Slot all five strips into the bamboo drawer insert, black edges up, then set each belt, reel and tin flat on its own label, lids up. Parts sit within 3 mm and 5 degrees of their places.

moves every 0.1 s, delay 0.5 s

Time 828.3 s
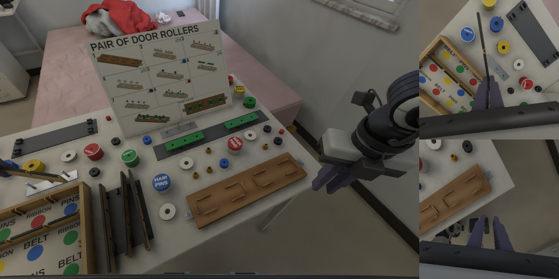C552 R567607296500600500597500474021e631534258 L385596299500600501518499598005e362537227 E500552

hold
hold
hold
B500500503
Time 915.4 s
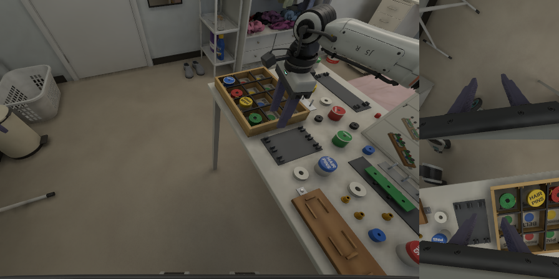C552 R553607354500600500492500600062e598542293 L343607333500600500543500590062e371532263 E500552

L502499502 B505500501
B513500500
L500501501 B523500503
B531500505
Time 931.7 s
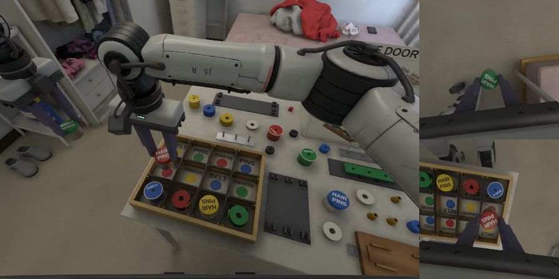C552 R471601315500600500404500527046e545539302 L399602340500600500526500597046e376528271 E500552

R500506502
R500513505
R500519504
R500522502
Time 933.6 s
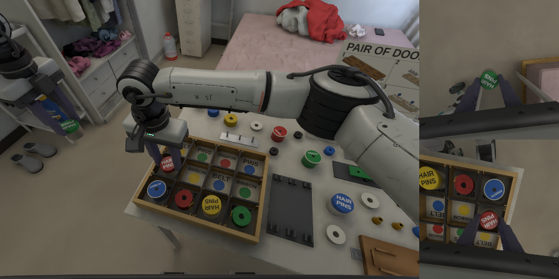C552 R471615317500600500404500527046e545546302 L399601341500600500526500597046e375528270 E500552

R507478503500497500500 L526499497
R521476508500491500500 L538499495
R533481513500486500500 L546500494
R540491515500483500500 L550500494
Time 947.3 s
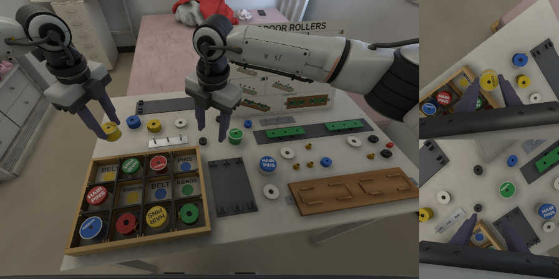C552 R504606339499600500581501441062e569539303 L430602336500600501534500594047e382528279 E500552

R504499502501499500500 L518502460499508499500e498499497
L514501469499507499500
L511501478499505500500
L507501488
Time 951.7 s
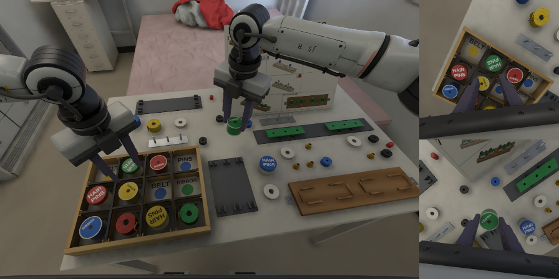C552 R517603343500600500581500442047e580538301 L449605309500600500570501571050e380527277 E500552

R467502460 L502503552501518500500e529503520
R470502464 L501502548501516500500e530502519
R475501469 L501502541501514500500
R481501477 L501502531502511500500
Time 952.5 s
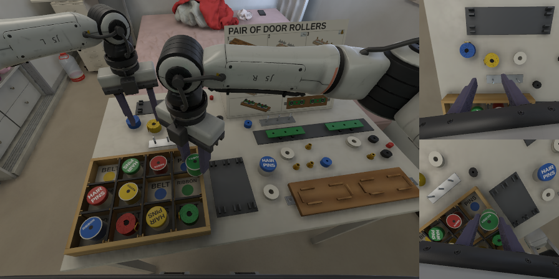C552 R489604309501600500581499442047e565538304 L450606353500600499597500526062e402531295 E500552

hold
R499506499500501500500 L500509501
R499513499 L500519502
R499520499500501500500 L500529502
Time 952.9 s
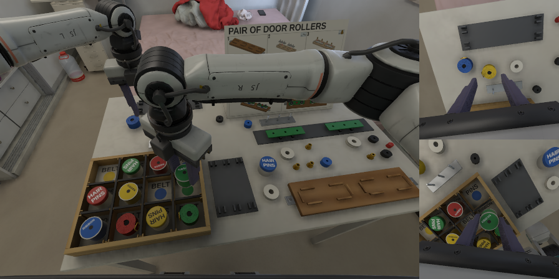C552 R485604303500600500581499442047e560539304 L451607361500600499599500516062e410532298 E500552

R499522500 L500533502500499501500
R500520500 L501528502
R500516500 L501519501
R500513500 L499510500
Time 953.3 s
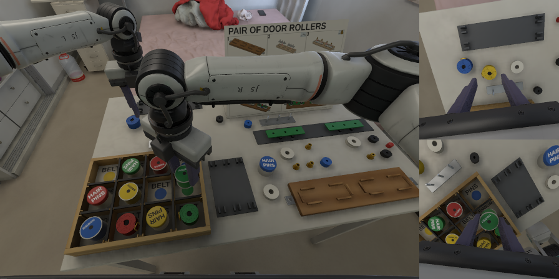C552 R485606303500600500581499441047e560539304 L451609361500600500599500516062e410533299 E500552

R500510500
R500506500
hold
hold
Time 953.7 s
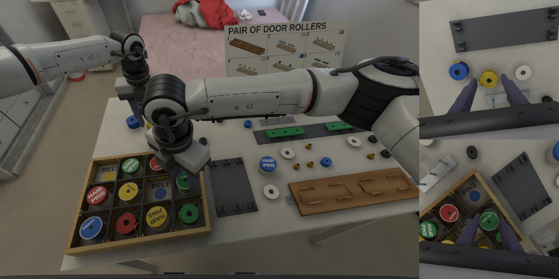C552 R484614303500600499580499441047e559544304 L451622362499600500599501517062e412539299 E500552

R500500500501500500510 L500500500500500500480
R500500500501500500503
hold
hold
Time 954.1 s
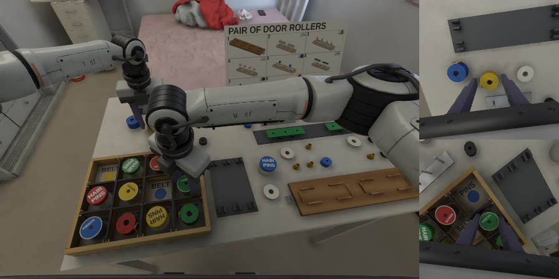C552 R484618303500600499580499441047e559546303 L451623362499600500599501517062e412540299 E500552

hold
hold
L500500500500500500494
hold
hold
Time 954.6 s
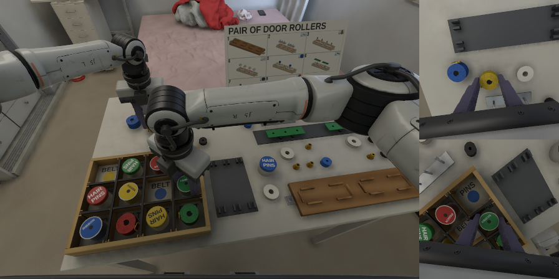C552 R484618303501600500580500441047e559546303 L451623362499600500599501517047e412540299 E500552

R500492500 L500490500
R501482500 L500478500
R508472502500501500500 L499463498
R516468505500502500512 L497457493500497500500
R530479509499504500500 L491466480500491500500
R542493512499505500500 L484482467500485500500
R548500514500506500500 L480495460499482499500e461492477
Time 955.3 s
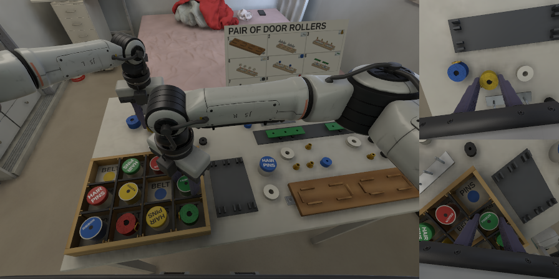C552 R484617303500600500580500441050e559545303 L451622362499600500599501517047e412540299 E500552

R548502513500506500500 L479500458499481499500e462494474
R548502513500506500500 L479502458499480500500e466496473
R548502514500506499500 L479502458499480500500
R548501514500506499500 L480502458499481500500
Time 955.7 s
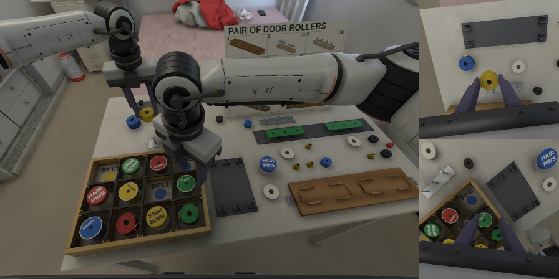C552 R492606305500600500578500438050e567539304 L449606358499600501597501523047e406532297 E500552

R547501514500506499500 L479502458499481500500
R543502512500505499500 L480503459498481500500
R536502510500504499500 L482502463499483500500
R526501508500503500500 L486501471499487500500
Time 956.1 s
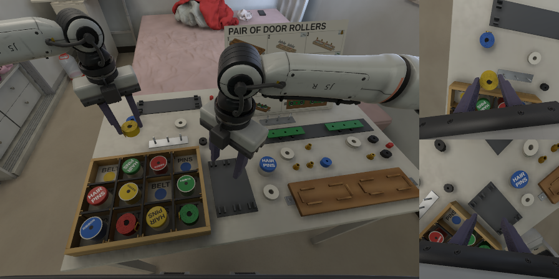C552 R513606311499600500572501431062e588539299 L440605340500600501587500549047e389528285 E500552

R518500505500502500500 L490501480499491500500
R509500503 L495501490
hold
hold
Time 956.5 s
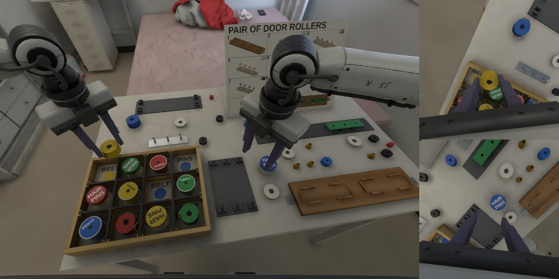C552 R533606317500600500566500425062e604539290 L431605322500600501569500572047e376529271 E500552

R500500500 L500500501500499500500
hold
L500500500500500500500
R500501500 L500501500e500496501
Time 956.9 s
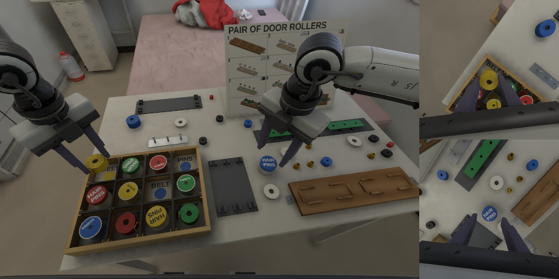C552 R542606319499600500564501423062e610539286 L427605313500600500558500581047e371530263 E500552

R500507500 L500506501500501500500
R500514500 L501513502500502500500
R501521499 L501521501500502500500
R501522500 L500522501
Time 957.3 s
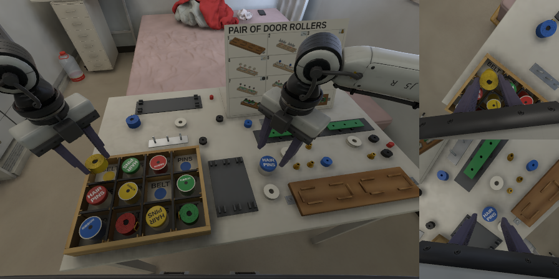C552 R542606319500600500564500423062e609539286 L427606313500600500557500582047e371530263 E500552

R501520500 L500520500
R500514500 L500516500
R500507500 L500513500
L500511500
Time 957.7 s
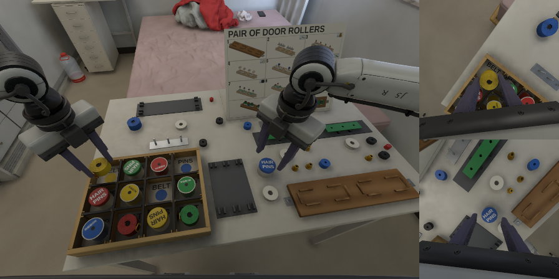C552 R542612319500600500564500423062e609542286 L427611313500600499559501581047e371533264 E500552

R500500500 L500506500
hold
R500500500499501500500
hold
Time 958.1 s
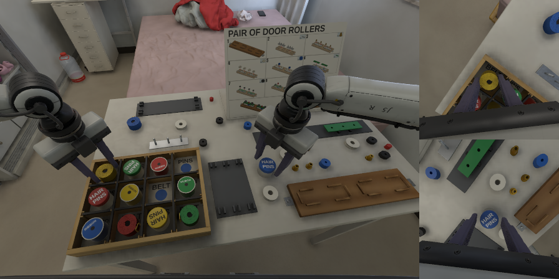C552 R542620319500600500564500423062e609546286 L427620313500600500559500580047e372536265 E500552

R500500500500500500500
hold
R500500500500500500480 L500501500500500500510
L500501500500500500503
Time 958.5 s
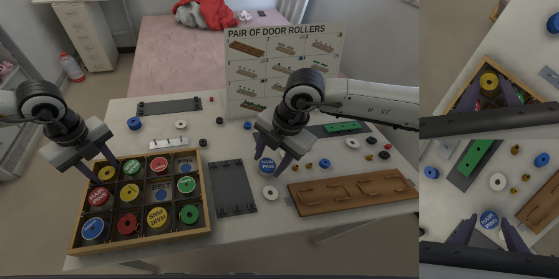C552 R542621319500600500564500423062e609546286 L427622313500600500559500580047e372537266 E500552

hold
hold
hold
hold
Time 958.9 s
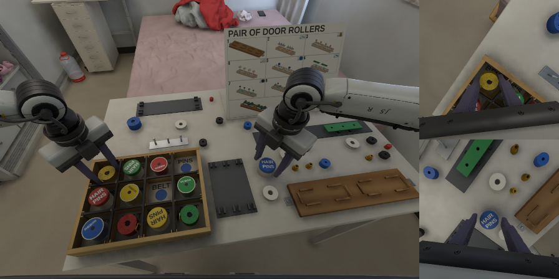C552 R542621319500600500563500423062e609546286 L427622313500600500559500580047e372537266 E500552

R500500500500500500494
hold
hold
hold
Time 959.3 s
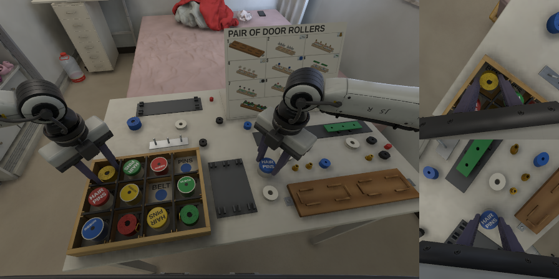C552 R542621319500600500563500423046e609546286 L427622313500600500559500580047e372537266 E500552

hold
R500490500 L500490500
R500479500 L500479501
R498465500 L500467507500502500500
R493459500 L501463515500505500513e505485507
R477467501500503499500 L503475532500509500500
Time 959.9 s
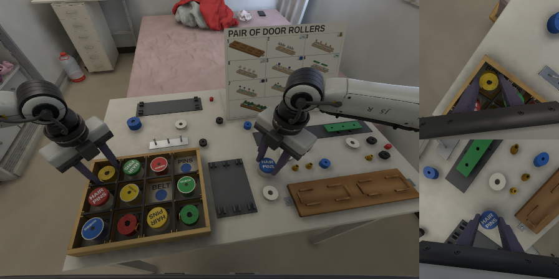C552 R542621319500600500563500423046e609546286 L427623313500600500559500580050e372537266 E500552

R459482502500506499500 L503491547500513500500
R449494503500506500500 L503501554499515500500
R447499503500506501500 L504502555500515500500
R447501502500507501500 L505502555501515500500
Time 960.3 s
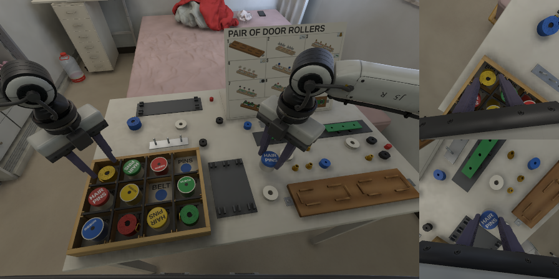C552 R541609319500600500563500423046e609542286 L427612316500600500561500579050e372534265 E500552

R446502502500507501500 L504502555501515500500
R446502502501506500500 L503502551501514500500
R447502502501506500500 L503503544502512500500
R452501502501506501500 L502502533502509500500
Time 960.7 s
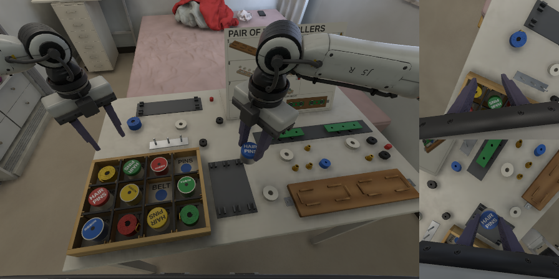C552 R524602320501600500557499418046e597538295 L428608335500600499575501566063e380531276 E500552

R458501502501505501500 L501501522501506501500
R469501502501504501500 L501501512
R479501501500503501500
R489500501 L500500501501500500500
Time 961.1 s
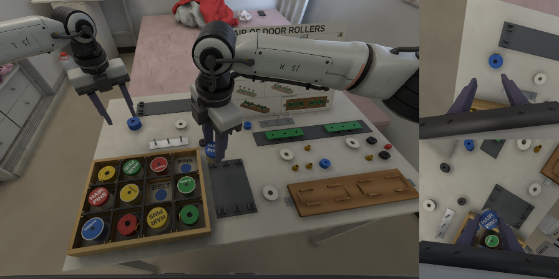C552 R500603321501600499548499413046e575539302 L430608358500600499588500548063e395533290 E500552

hold
hold
hold
R500506499501500500500 L500509500
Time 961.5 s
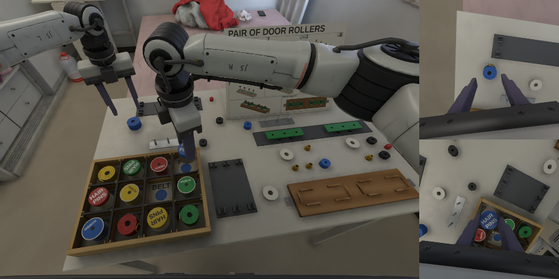C552 R484604322501600500542499409046e557539304 L431609366500600499591501541063e405535296 E500552

R500513498 L500519501
R500519498 L500528501
R500522499 L501532501
R500520500 L500528500
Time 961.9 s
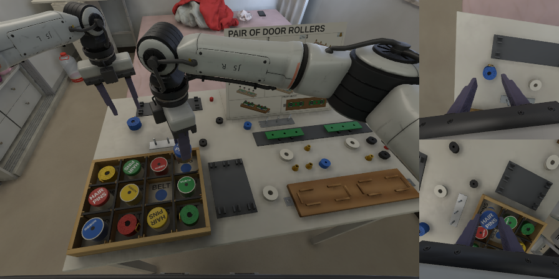C552 R482604322500600499541500409046e555539304 L431609366500600500591500541063e405535296 E500552

R500515500 L500519500
R500512500 L500509500
R500510500 L500503500
R500506500
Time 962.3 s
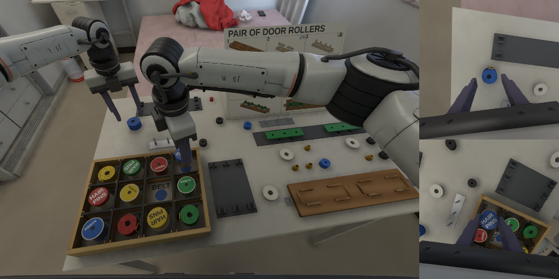C552 R482610321500600500541500409046e555541304 L431618367500600500591500541063e406538297 E500552

L500500500
hold
hold
R500500500500500500516 L500500500500500500480
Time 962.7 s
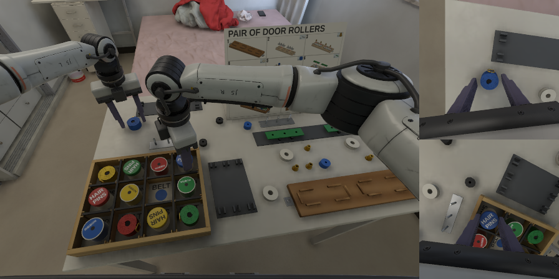C552 R482617321500600500541500409046e555545303 L431625367500600500591500541063e407543297 E500552

hold
hold
hold
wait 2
R500499500 L500498500
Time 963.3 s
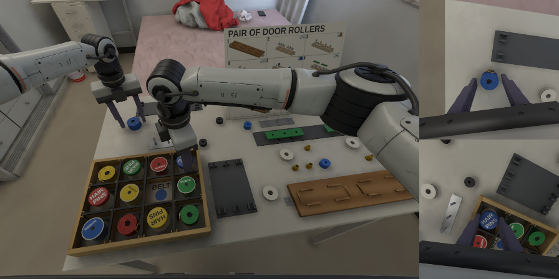C552 R482618321500600500541500409046e555546303 L431625367500600500591500541063e407543297 E500552

R500492500 L500490500500500500494
R502483499 L500479500
R512476497 L501466498e494479499
R524476495 L503457495500502500500
R537485493 L510466481500509500500
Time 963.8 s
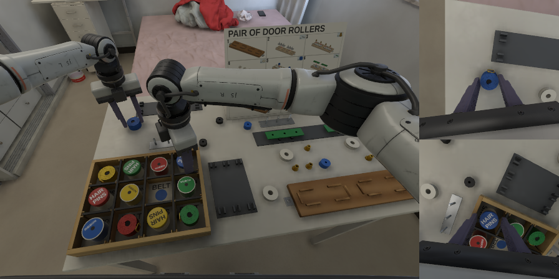C552 R482618321500600500541500409062e555546303 L431625367500600500591500541047e407543297 E500552

R545495491e544495497 L517481467500515500500
R549501490e549498493 L520493460499518500500
R549502490e547498490 L522499458499519500500
R549502490 L523502458499519500500
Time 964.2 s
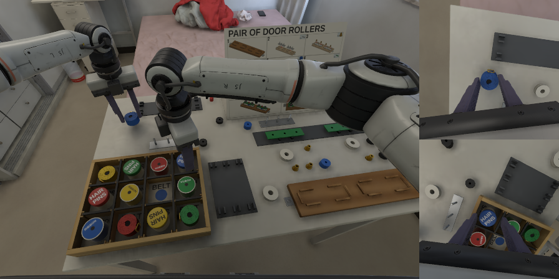C552 R484611321500600501541500409062e557542304 L431616366500600500591500541047e406537297 E500552

R549501490 L522502458499519499500
R549501490 L522502458499519499500
R549502490 L522502458499519500500
R549502490 L522502458499519500500
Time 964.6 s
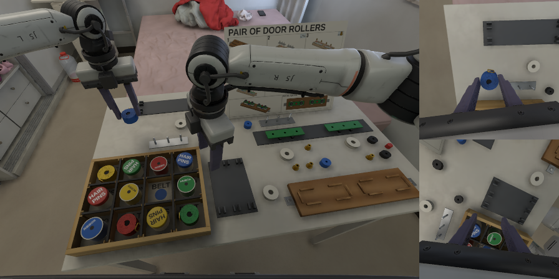C552 R502606317500600501541501409062e576540302 L437605354499600501597500523047e397530291 E500552

R548502490 L522501458499518500500
R543501491 L522501458499518500500e500496500
R536501492 L522501459499519500500
R527501494 L520501461499518500500
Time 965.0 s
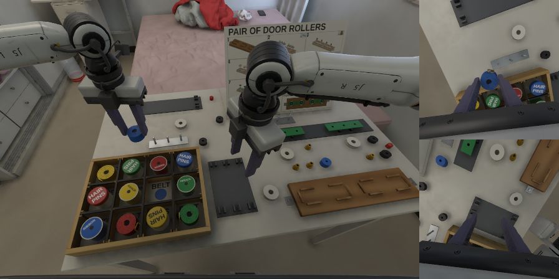C552 R524607313499600501541501409062e597539294 L447606336500600501600500494047e390530287 E500552

R518501497 L518502464499516500500
R509500499 L515501472499512499500
L510501481499508499500
L505500490500505500500
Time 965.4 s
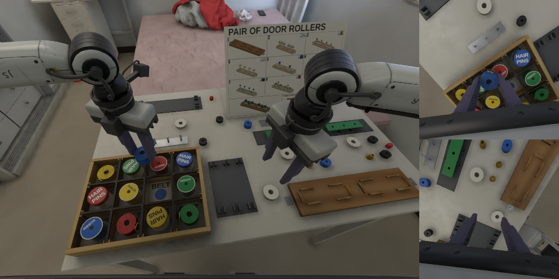C552 R544607308499600501541501409062e615539281 L457606318500600501594501467047e389529286 E500552

L502500497500502500500
hold
hold
L500506501
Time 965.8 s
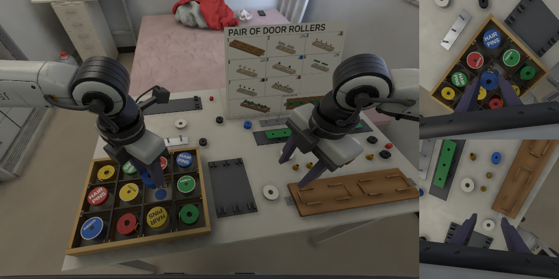C552 R553608307500600501541501409062e621539274 L465607302500600501584500445047e392529288 E500552

L501513502500501500500
L501520502
L500523501
L500520501
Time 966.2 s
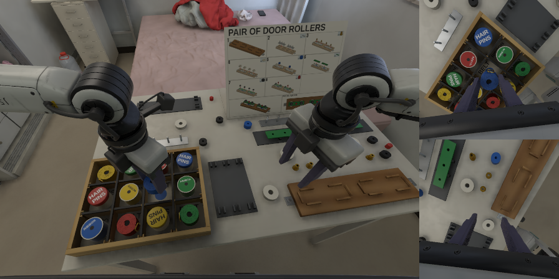C552 R553608307500600500541500409062e621539275 L466607300500600500581500442047e392529288 E500552

L500516500e503505502
L500512500
L500510500
L500506500
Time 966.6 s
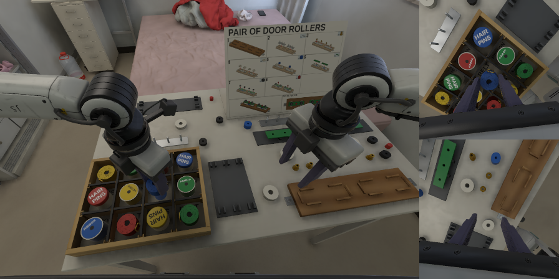C552 R553608307500600500541500409062e621539275 L466612300500600500581500441047e393532289 E500552

hold
hold
L500501500500500500510
L500501500500500500503
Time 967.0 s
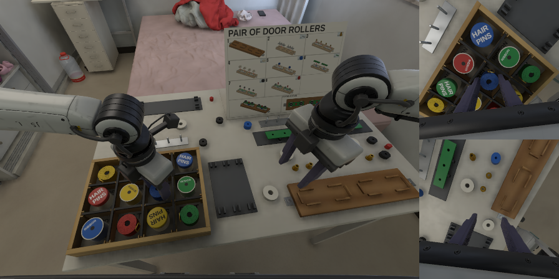C552 R553608307500600500541500409062e621540275 L466621300500600500581500441047e394536290 E500552

hold
hold
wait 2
L500491500
L500480500
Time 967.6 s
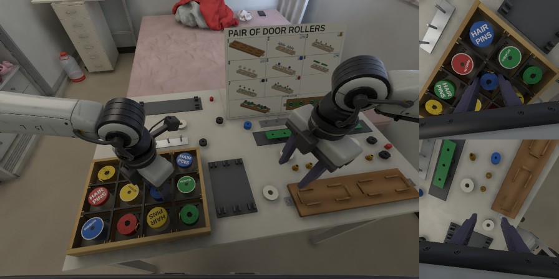C552 R553608307500600500541500409062e621540275 L466622300500600500581500441047e394537290 E500552

L500467500
L500458500500500500511
L500457500
L500462500
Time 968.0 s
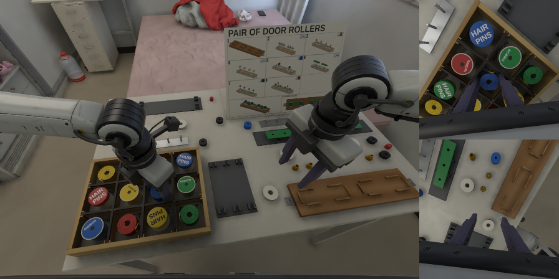C552 R553608307500600500541500409062e621540275 L466622300500600500581500441050e394537290 E500552

L500471500
L500480500e501487498
L500490500
hold
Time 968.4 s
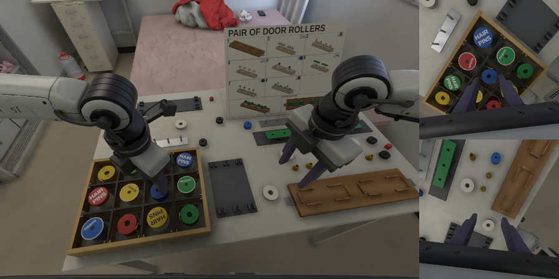C552 R553608307500600500541500409062e621540275 L466609300500600500581500441050e393530288 E500552

hold
hold
hold
hold
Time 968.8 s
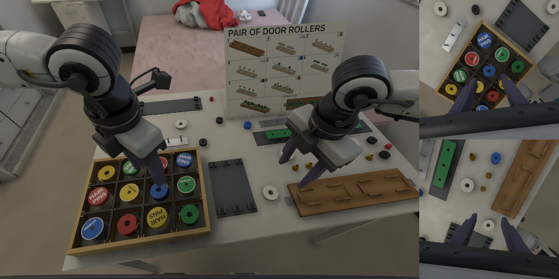C552 R553608307500600500541500409062e621539275 L466595300500600500581500441061e392524287 E500552

hold
hold
hold
hold
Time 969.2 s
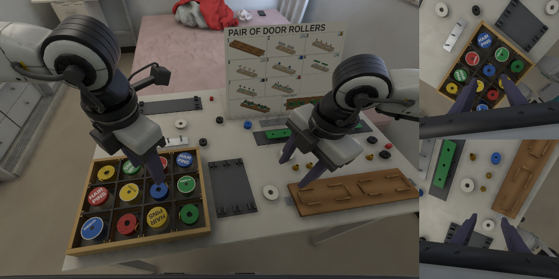C552 R553608307500600500541500409062e621539275 L466594300500600500581500441061e392523287 E500552

hold
hold
hold
hold
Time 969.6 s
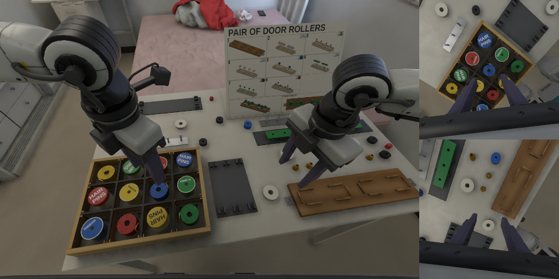C552 R553608307500600500541500409062e621539275 L466594300500600500581500441061e392523287 E500552

done
